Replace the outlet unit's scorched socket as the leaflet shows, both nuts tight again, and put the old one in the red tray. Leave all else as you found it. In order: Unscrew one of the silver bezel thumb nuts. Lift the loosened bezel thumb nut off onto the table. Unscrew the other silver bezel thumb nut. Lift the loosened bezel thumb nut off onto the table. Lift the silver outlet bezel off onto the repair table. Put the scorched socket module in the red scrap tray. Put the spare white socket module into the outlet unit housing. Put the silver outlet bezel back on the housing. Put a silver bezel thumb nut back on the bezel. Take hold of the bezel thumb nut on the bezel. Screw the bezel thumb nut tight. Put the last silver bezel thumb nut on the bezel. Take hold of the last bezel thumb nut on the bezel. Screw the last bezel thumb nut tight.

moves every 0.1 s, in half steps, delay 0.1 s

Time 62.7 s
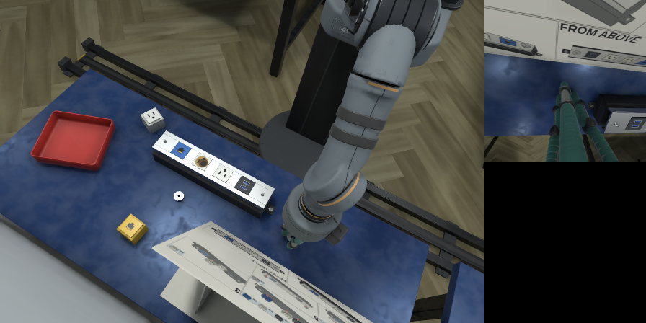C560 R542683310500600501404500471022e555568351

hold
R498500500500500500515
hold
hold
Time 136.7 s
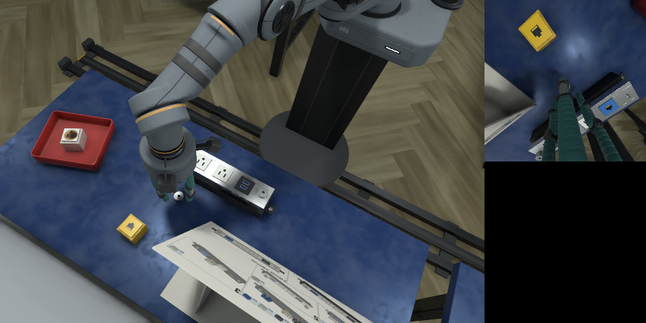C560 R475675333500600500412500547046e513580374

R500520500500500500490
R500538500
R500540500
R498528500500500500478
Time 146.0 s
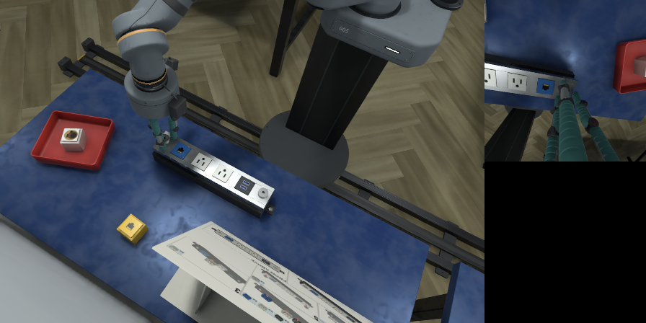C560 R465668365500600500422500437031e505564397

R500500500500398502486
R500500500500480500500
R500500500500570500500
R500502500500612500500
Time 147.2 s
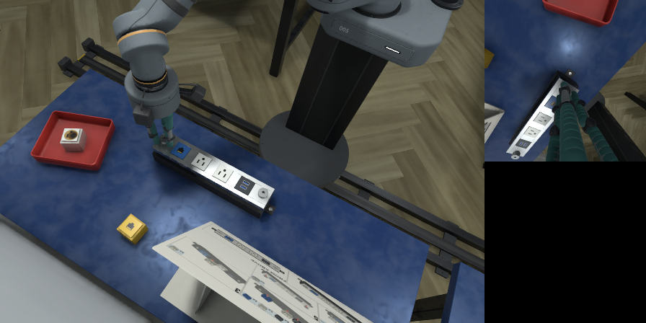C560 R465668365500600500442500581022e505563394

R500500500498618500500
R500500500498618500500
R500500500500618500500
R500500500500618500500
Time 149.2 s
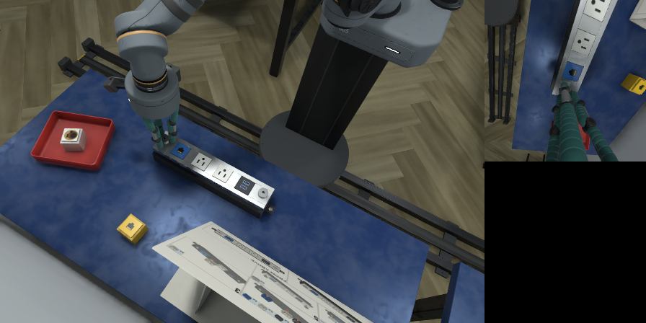C560 R465668365500600500564500423024e509564390

R498500500500382500500
R500500500500382502500
R500502500500382502500
R500500500502382500500
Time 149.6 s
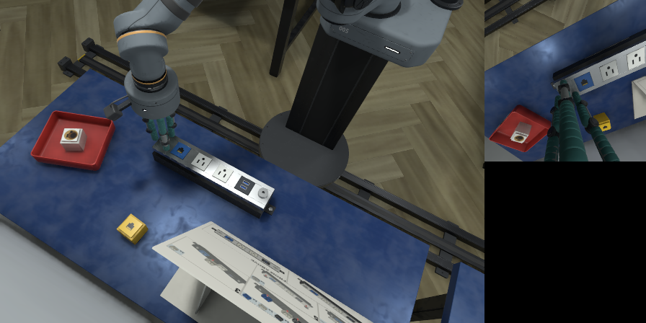C560 R465668365499600500600501502031e508563391

R500500502502382500500
R500500500500382500500
R500500500500382500500
R500500500500382500500
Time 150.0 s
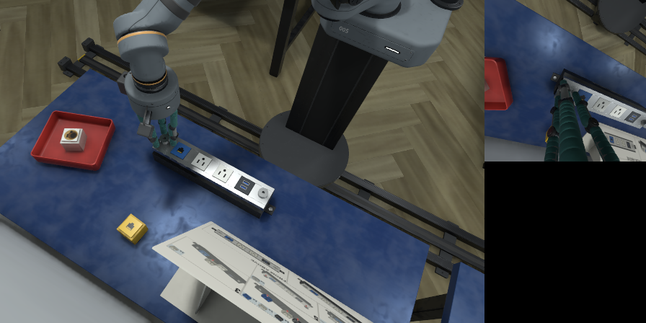C560 R465668365500600500569500572031e507563392

R500500500500382500500
R500500500500382500500
R500500500500384500500
R500500500500384500500
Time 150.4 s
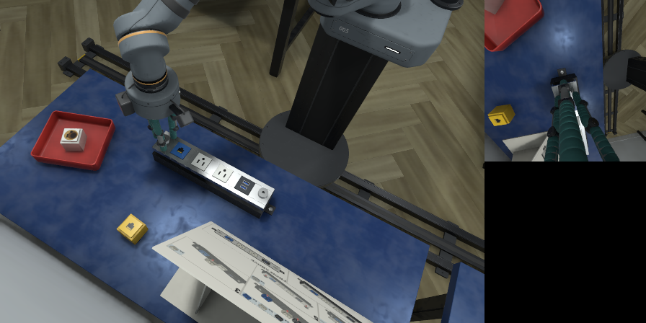C560 R465668365500600500476500597031e506563394

R500500500500382500500
R500500500502382500500
R500500500502382500500
R500500500500382500500
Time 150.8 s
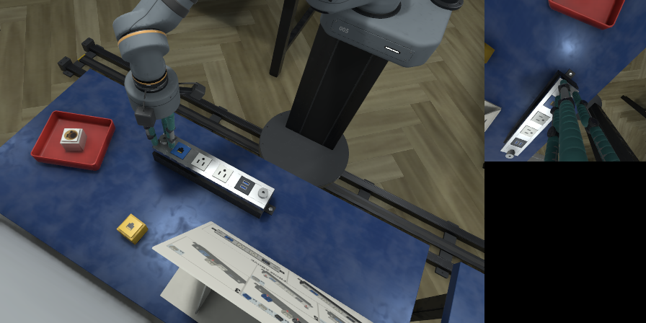C560 R465668365500600500409500542031e505563395

R500500500500382500500
R500500500500382500500
R500500500500382500500
R500500500500382500500
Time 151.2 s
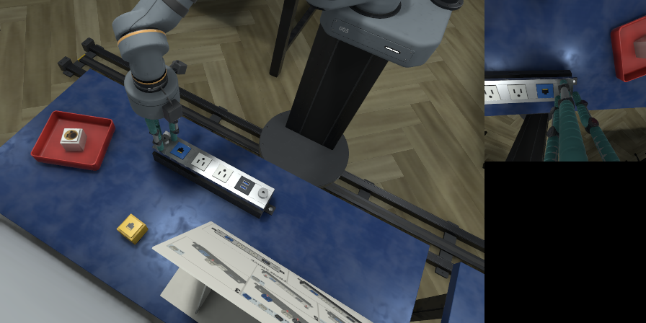C560 R465668365500600500411500455031e505564397

R500500500500382502500
R500500500500400502486
R500500500500482500500
R500500500500570500500
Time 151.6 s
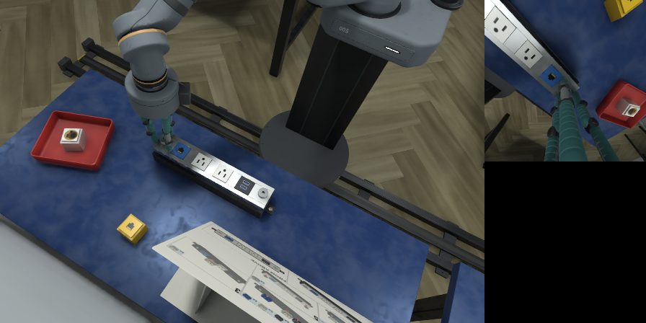C560 R465668365500600500449500414027e504564397

R500500500500612500500
R500500500500620498500
R500500500500618498500
R500500500500618500500
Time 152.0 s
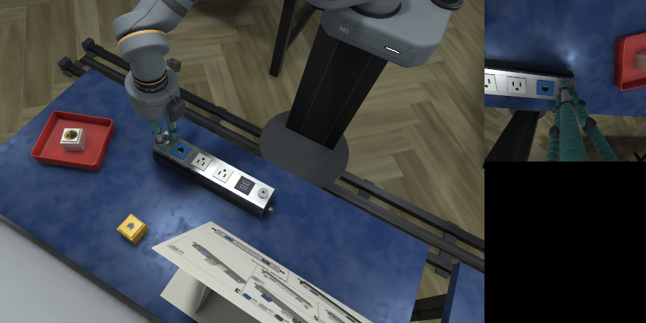C560 R465668365500600500402500483023e505564396

R500500500498618500500e498500500
R500500500498618500500
R500500500498618498500
R500500500498618498500
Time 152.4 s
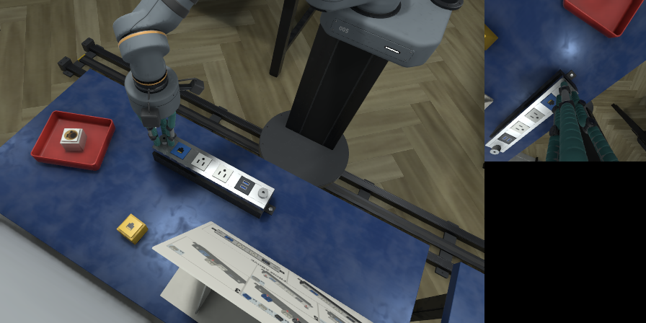C560 R465668365500600500425500566023e505563395

R500500500500618500500
R500500500500618500500
R500500500498618500500
R500500500498618500500
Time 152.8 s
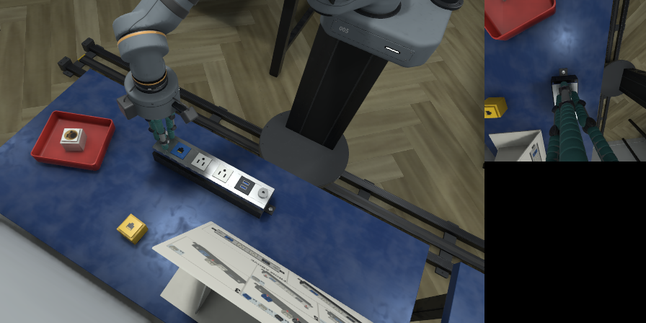C560 R465668365500600500505500600023e506563393

R500500500498618500500
R500500500500618498500
R500500500500618498500
R500500500498618500500
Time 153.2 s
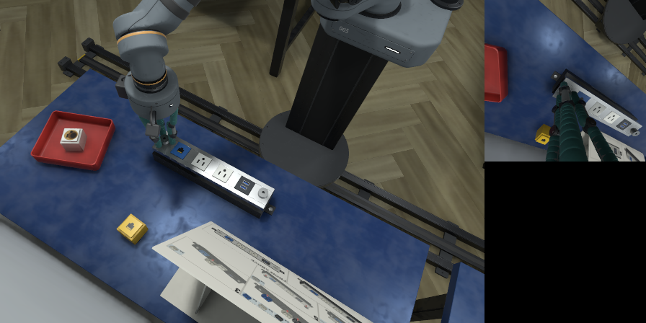C560 R465668365500600500581500559023e507563392

R500500500500618500500
R500500500500616500500
R500500500500616500500
R500500500500618500500
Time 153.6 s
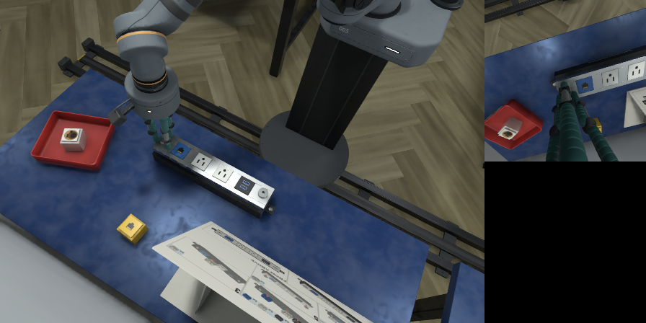C560 R465668365500600500596500474023e508564390

R500500500500618500500
R500500500500610500500
R500500500500568500500
R500500500500524500500
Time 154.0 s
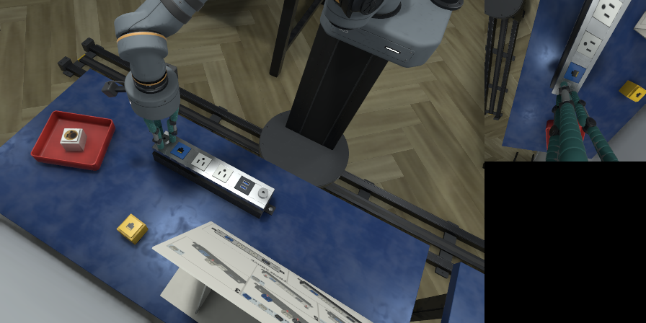C560 R465668365500600500554500416023e510565389

hold
hold
R500500500500450500510e491492508
R500500500500400500508
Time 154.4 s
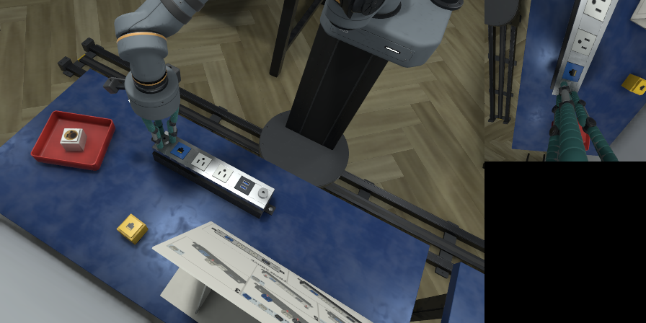C560 R465668365500600500564500423023e509564390

R498500500500382500500
R500500500500382500500
R502500500500382500500
R500500500500382500500
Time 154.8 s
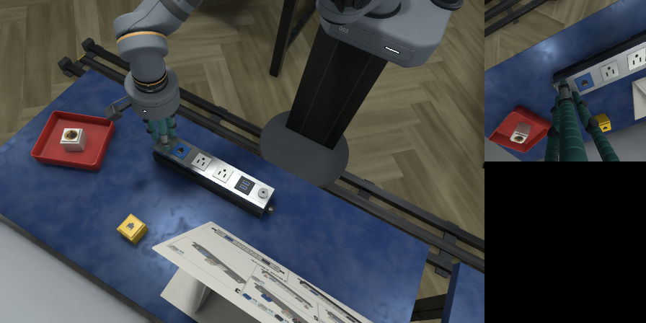C560 R465668365500600500600500502031e508563391

R498500500500382500500
R500500500500384500500
R500500500500382500500
R500500500500382500500
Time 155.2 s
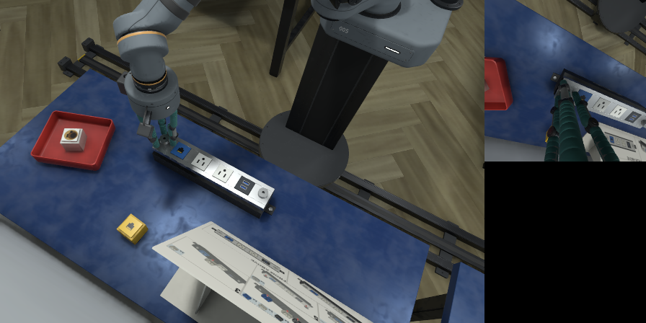C560 R465668365500600500561500579031e506563393

R500500500500382500500
R500500500500382500500
R500500500500384500500
R500500500500384500500
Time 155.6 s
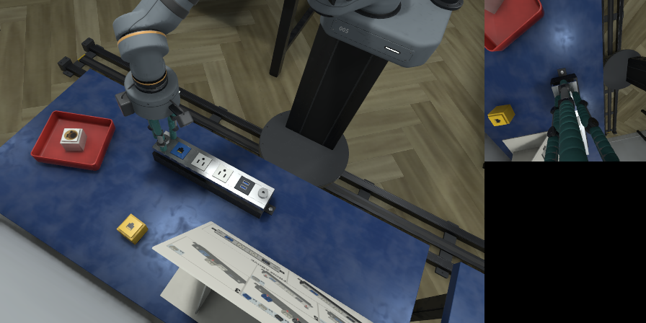C560 R465668365500600500476500597031e506563394

R500500500500382500500
R500500500500382502500
R500500500500382502500
R500500500502382500500
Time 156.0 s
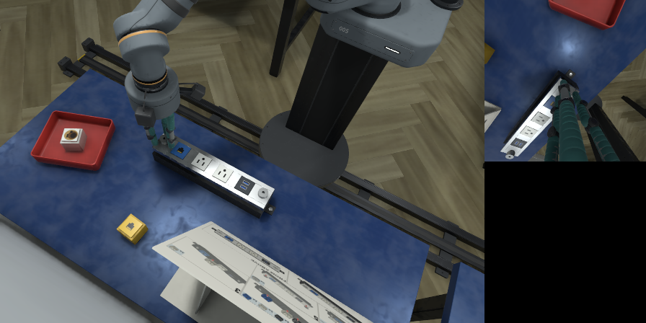C560 R465668365499600500409499542031e505563395

R500500502502382500500
R500500500500382500500
R500500500500384500500
R500500500500384500500
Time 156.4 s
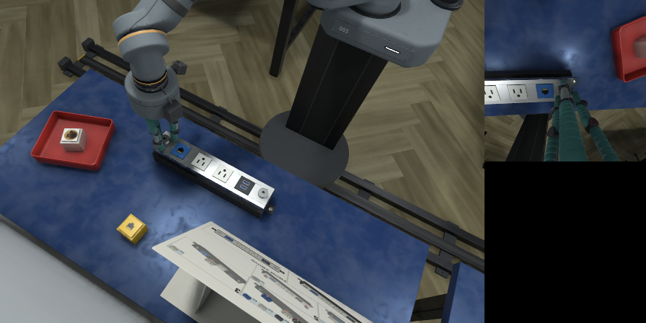C560 R464668365500600500410500456031e505564397

R500500500502382500500
R500500500500398502486
R500500498500480500500
R500500500500570500500
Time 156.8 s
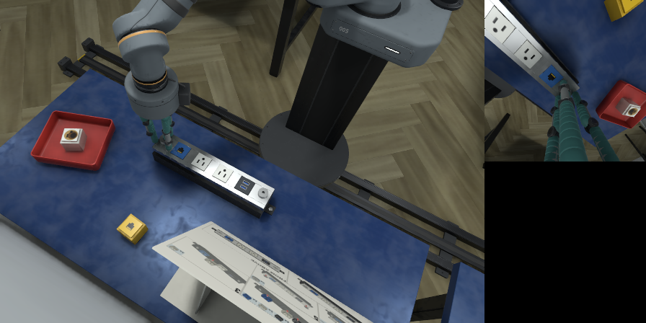C560 R465668365500600500450500414025e504565397

R500500500500612500500
R500500500500618500500
R500500500498618498500
R500500500498618498500
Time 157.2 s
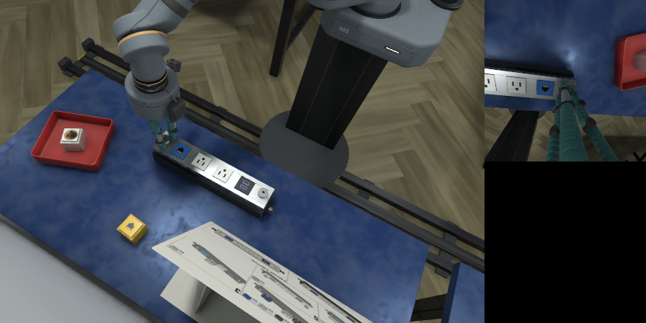C560 R465668365500600500402500482023e505564396

R500500500500618498500
R500500500500618500500e500500500
R500500500500618500500
R500500500498618498500
